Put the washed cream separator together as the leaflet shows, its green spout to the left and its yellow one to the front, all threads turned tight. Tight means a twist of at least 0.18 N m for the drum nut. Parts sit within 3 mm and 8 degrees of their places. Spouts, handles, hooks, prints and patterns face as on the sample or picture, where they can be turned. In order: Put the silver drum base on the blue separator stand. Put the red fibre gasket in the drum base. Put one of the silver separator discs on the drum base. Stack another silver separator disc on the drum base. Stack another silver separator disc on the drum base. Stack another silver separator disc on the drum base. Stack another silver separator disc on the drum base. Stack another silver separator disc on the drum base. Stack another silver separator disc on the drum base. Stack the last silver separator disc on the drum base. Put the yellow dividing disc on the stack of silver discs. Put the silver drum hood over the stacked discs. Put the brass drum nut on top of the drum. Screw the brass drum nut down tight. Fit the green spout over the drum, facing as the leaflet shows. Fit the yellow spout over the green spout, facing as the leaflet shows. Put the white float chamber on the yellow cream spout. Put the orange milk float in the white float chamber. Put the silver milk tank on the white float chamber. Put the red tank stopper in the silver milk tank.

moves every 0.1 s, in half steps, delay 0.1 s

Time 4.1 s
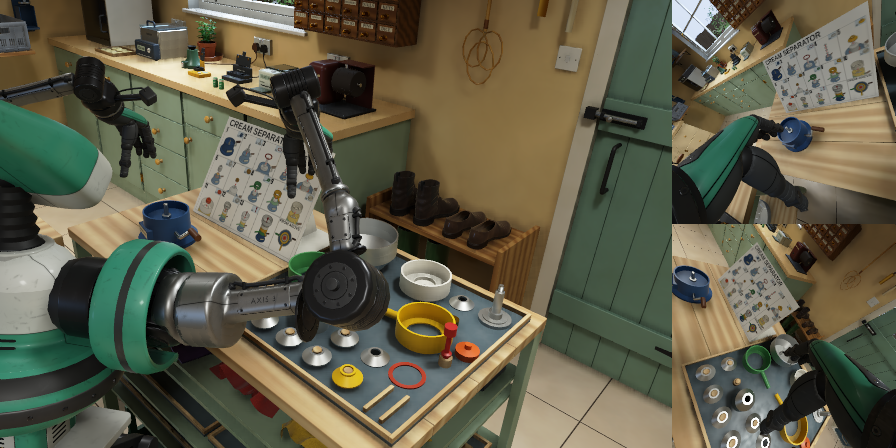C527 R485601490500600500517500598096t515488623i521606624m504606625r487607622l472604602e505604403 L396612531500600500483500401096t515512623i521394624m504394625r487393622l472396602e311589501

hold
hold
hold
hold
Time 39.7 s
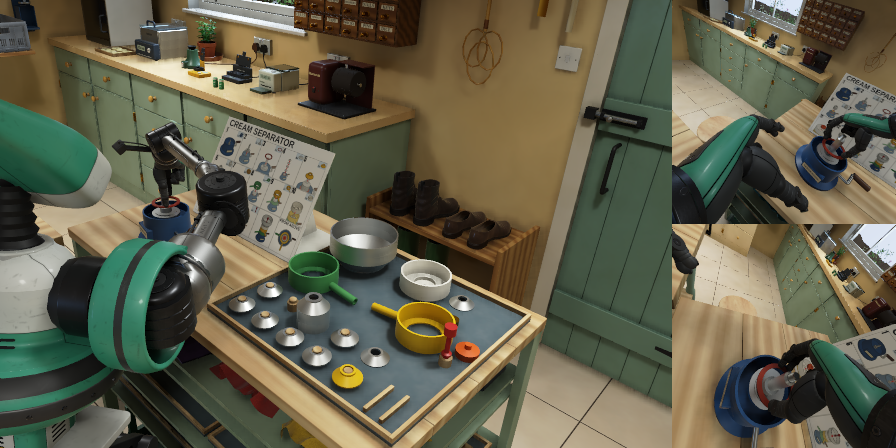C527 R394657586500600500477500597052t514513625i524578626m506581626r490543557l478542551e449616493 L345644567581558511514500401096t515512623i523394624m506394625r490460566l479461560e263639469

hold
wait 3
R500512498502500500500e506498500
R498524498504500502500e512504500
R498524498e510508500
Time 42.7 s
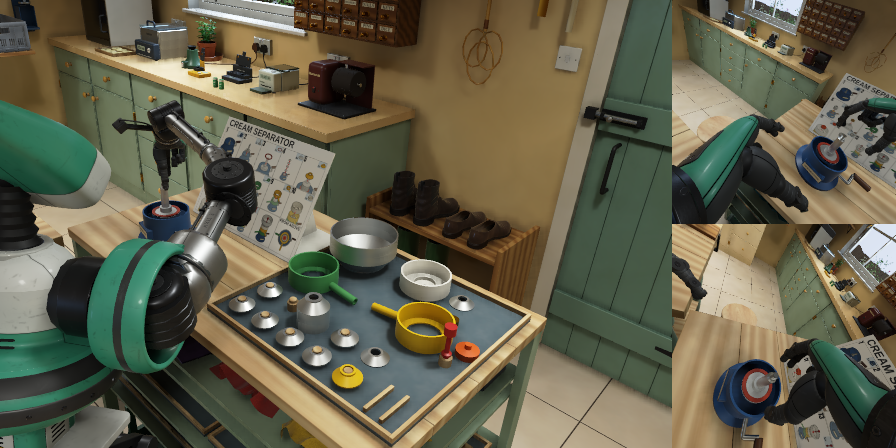C527 R399639579499600502468498595069t515504625i524590626m506587626r490540566l478539559e461607488 L345644567581558511514500401096t515512623i523394624m506394625r490460566l479461560e263639469

R565520416498466500500i500497500
R565526416498464500500i500497500
R563532418498462500500t500506500m500496499r500500499
R563534418498460498500t500501500i500500499m500499500r500500499e580532442
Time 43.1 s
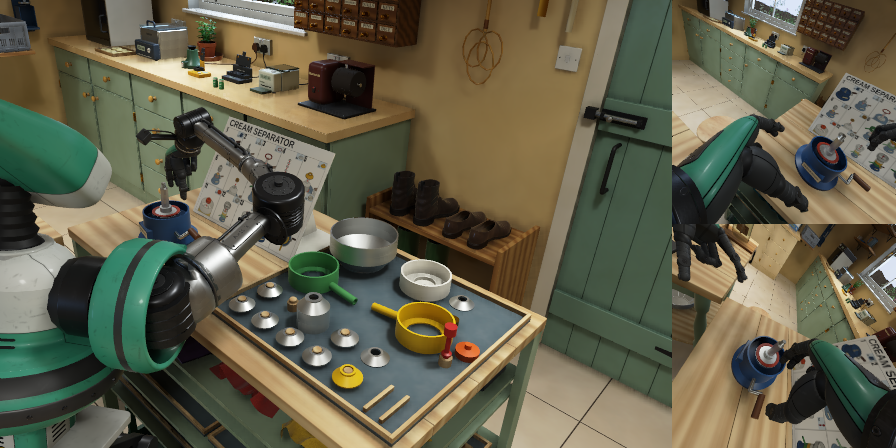C527 R412642561499600502446498584063t515508625i524586626m506586625r490540566l478539559e483614477 L345645567581558511514500401096t515512623i523394624m506394625r490460566l479461560e263639469

R563536418498458498500t500505500i500498500m500497500e572530438
R563536418496456500500t500498500i500499500m500502500r500500501e564530436
R563536418496456500500e556532436
R563536418496456500500
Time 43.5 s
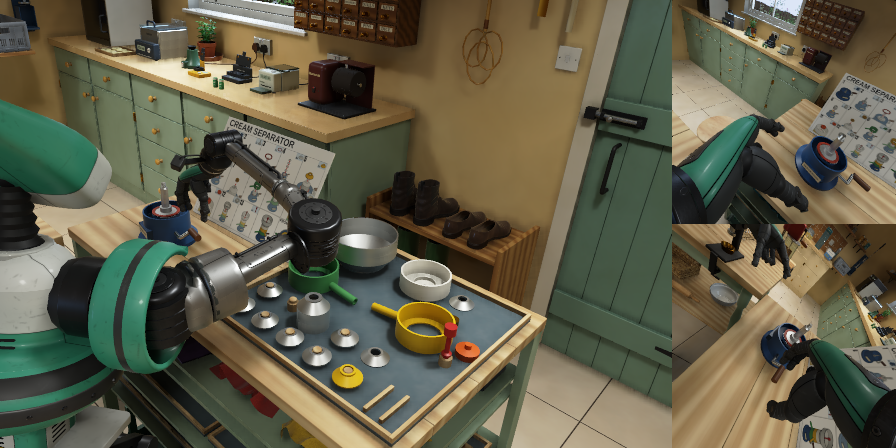C527 R424649546499600502425498566058t515511625i524585626m506583625r490540566l478539559e494618467 L345644567581558511514500401096t515512623i523394624m506394625r490460566l479461560e263640469

R563536418498456500500i500501500
R563536418498458500500
R563536418498460500500
R561536420496462500500
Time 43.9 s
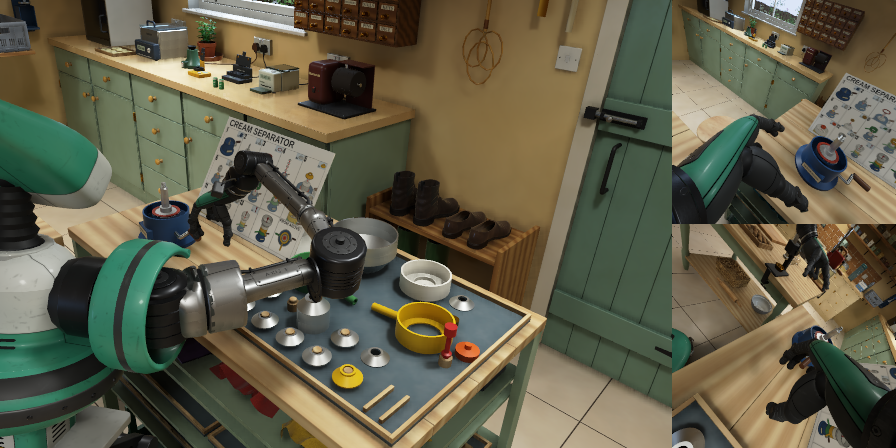C527 R437656529500600501408499540062t515509625i524585626m506586625r490540566l478539559e504625452 L345644567581558511514500401096t515512623i523394624m506394625r490460566l479461560e263640469

R561538420496466500500
R558542422498468500500
R552544430498474500500
R544546443498480500500
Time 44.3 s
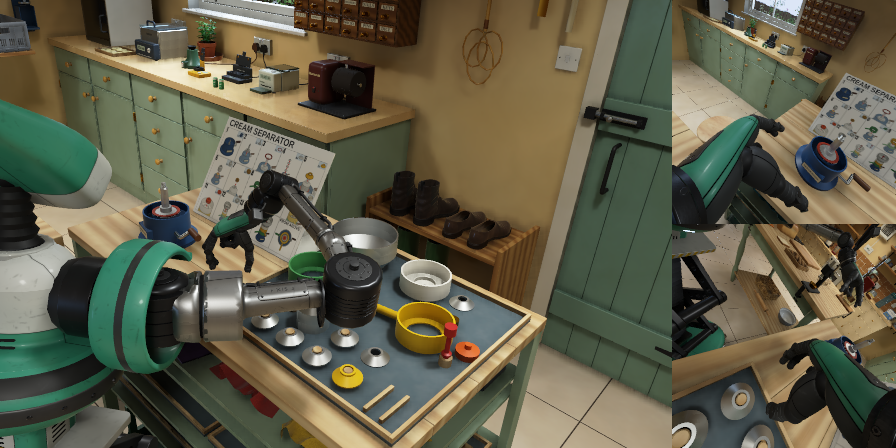C527 R451665510500600501401500513062t515509625i524585626m506586625r490540566l478539559e510628434 L345644567581558511514500401096t515512623i523394624m506394625r490460566l479461560e263640469

R527542465498486500500
R513534482498490500500
R504520492
hold
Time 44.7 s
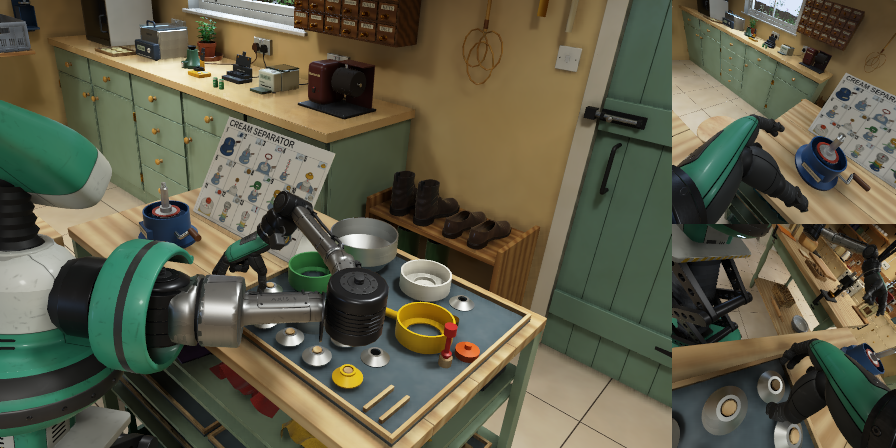C527 R456673503500600500400500504062t515509625i524585626m506586625r490540566l478539559e511629429 L345644567581558511514500401096t515512623i523394624m506394625r490460566l479461560e263640469

hold
hold
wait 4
R496518506500500502500
R494534512500500504500
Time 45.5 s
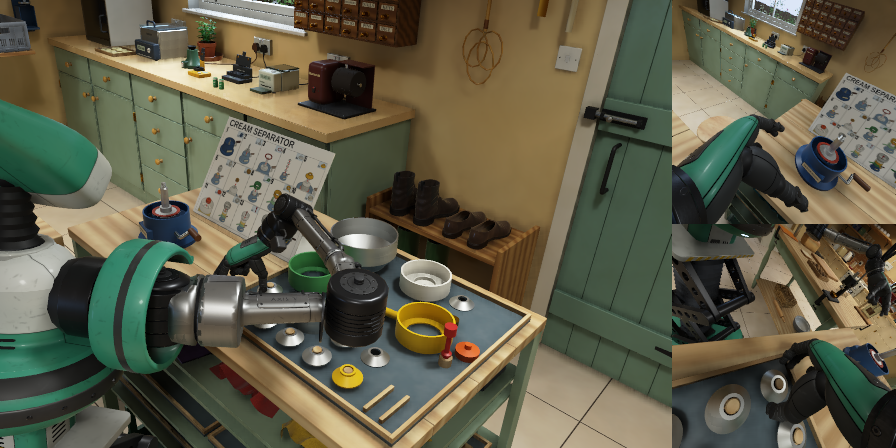C527 R456674503500600500400500504062t515509625i524585626m506586625r490540566l478539559e511629429 L345644567581558511514500401096t515512623i523394624m506394625r490460566l479461560e263640469

R496536510
R500528504
R500516500
R500504498502500500500
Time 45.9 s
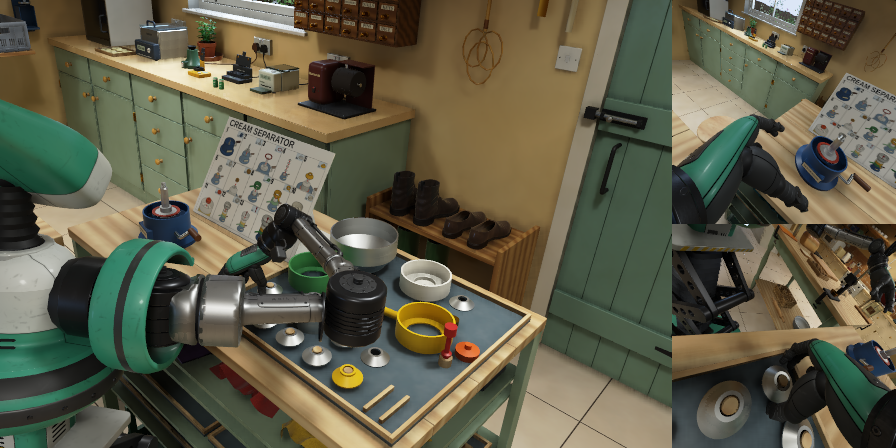C527 R455681505498600499400498504062t515509625i524585626m506586625r490540566l478539559e510631431 L345644567581558511514500401096t515512623i523394624m506394625r490460566l479461560e263640469

hold
Rt500502500i500498500m500497500
Rt500504500i500495500m500495500
hold
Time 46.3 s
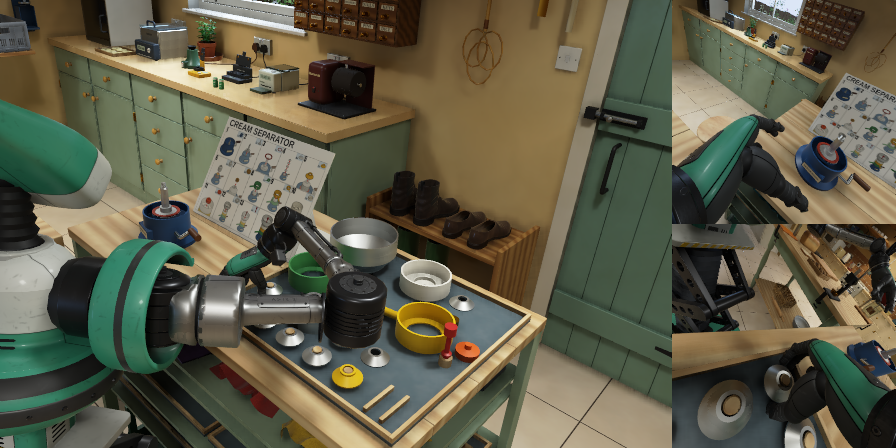C527 R455681505498600500400498504060t515510625i524584626m506584625r490540566l478539559e510631430 L345644567581558511514500401096t515512623i523394624m506394625r490460566l479461560e263640469

Rt500504500i500495500m500495500
Rt500504500i500495500m500495500
Rt500501500i500499500m500499500r500500499
Rt500504500r500500497l500500498
Rt500506500i500499500m500499500l501500497
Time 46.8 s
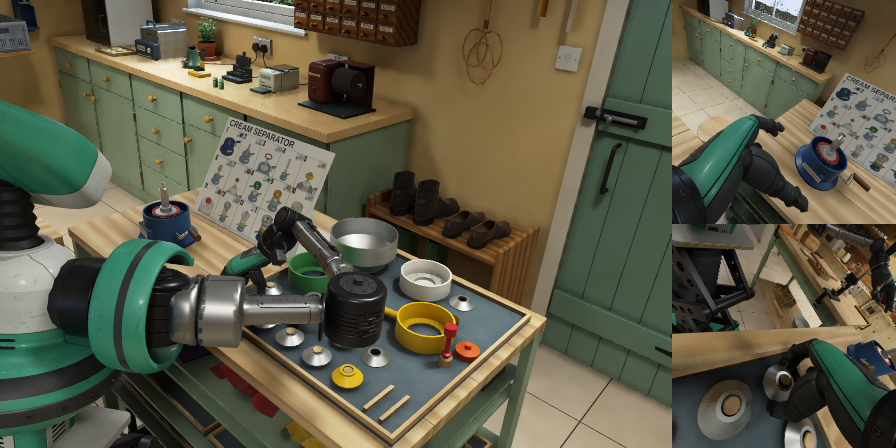C527 R455681505498600500400498504053t515512625i524580626m506579625r490540566l478539559e510631430 L345644567581558511514500401096t515512623i523394624m506394625r490460566l479461560e263640469

Rr500500497
Ri499497500r500500497l501501498
Rt500504499r500501498
Rr500501498l500501499
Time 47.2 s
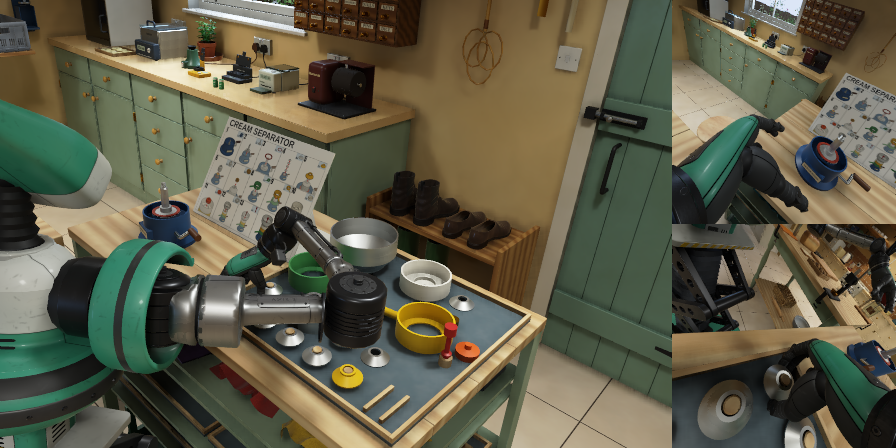C527 R455681505498600500400498504053t515513625i524580626m506580625r490541562l479540556e510631430 L345644567581558511514500401096t515512623i523394624m506394625r490460566l479461560e263640469

hold
R498500502
hold
hold
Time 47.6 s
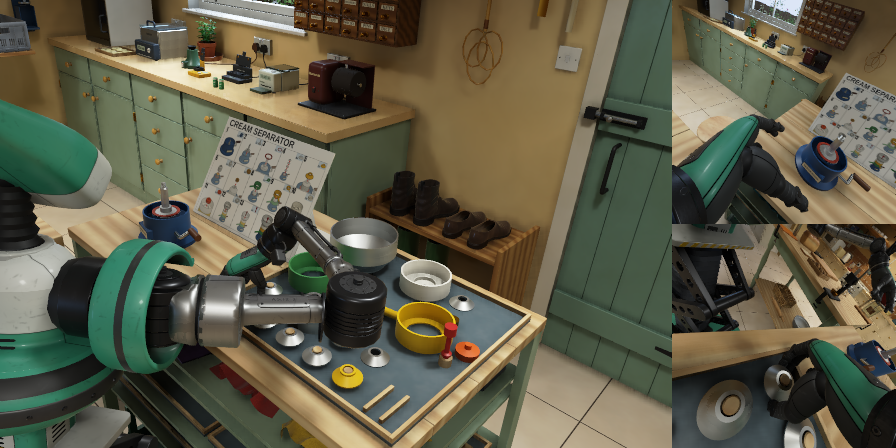C527 R455681505498600500400498504053t515513624i523580626m506580625r490541561l479540555e510631431 L345644567581558511514500401096t515512623i523394624m506394625r490460566l479461560e263640469

hold
R500480500
R498460502500504500500e500488502
R490438514500510500500e500484508
R477426529500518500500e495484528
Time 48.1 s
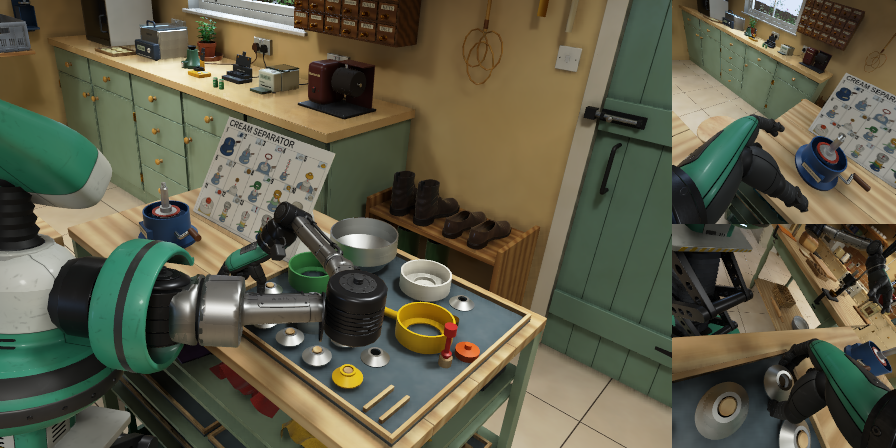C527 R455676506498600500400498506053t515513624i523580626m506580625r490541561l479540555e510629431 L345644567581558511514500401096t515512623i523394624m506394625r490460566l479461560e263640469

R460426549498524498500
R450436562498528498500
R444446572500532500500
R442454576502536500500
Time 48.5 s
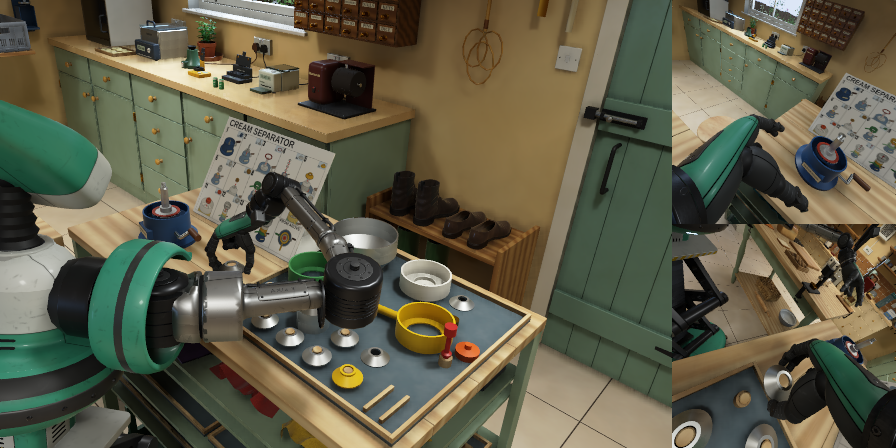C527 R448662515499600499402499521053t515513624i523580626m506580625r490541561l479540555e509627440 L345644567581558511514500401096t515512623i523394624m506394625r490460566l479461560e263640469

R440460578500538500500
R438464578500540498500e466476571
R437468580502542498500e462470567
R437468580502542498500
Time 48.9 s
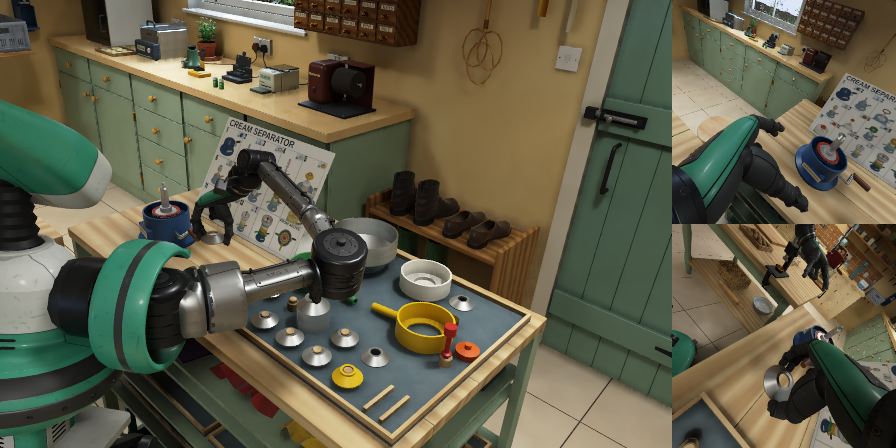C527 R435653532499600499412500547053t515513624i523580626m506580625r490541561l479540555e502623456 L345644567581558511514500401096t515512623i523394624m506394625r490460566l479461560e263640469

R437468580502542500500
R437468582502544500500
R437468582502544498500
R437468580502542498500
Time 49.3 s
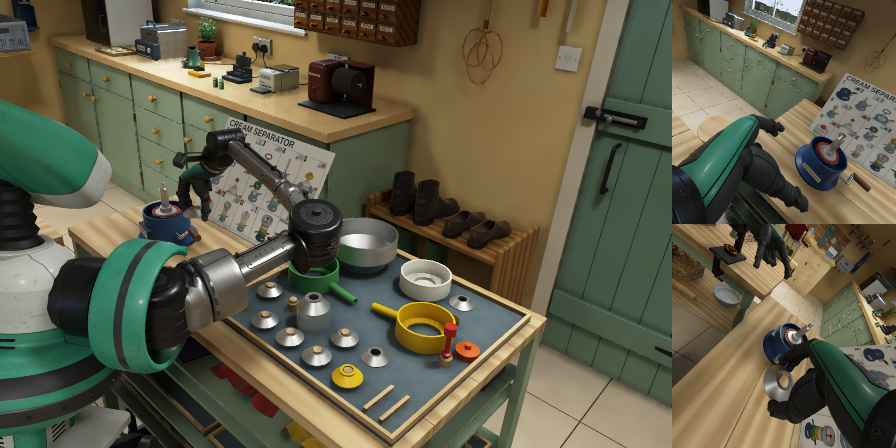C527 R420645552499600499434500575053t515513624i523580626m506580625r490541561l479540555e487615474 L345644567581558511514500401096t515512623i523394624m506394625r490460566l479461560e263640469

R437468580502538498500e416458555
R437472582502538498500
R435476584502536498500
R435484584502532500500
